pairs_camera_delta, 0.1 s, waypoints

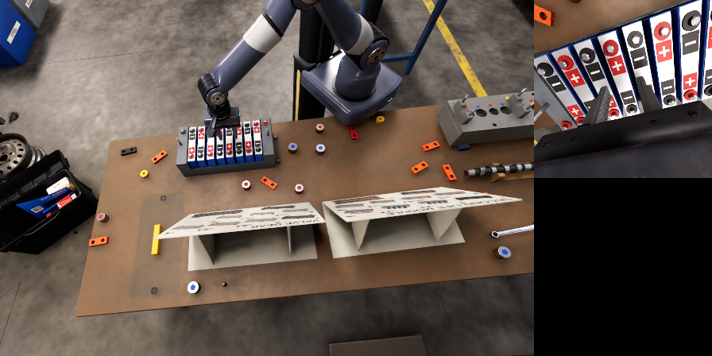R -137 -149 956, 6 43 90, -100 10 2, 42. Base. Camera 1756, -7 -44 -90

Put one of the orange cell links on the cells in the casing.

position x=+3 y=-7 z=-16 rotation rx=+0.2 ry=+0.0 rz=+0.1 grip=+2 | base forward=+0 left=+0 turn_left=+0.0
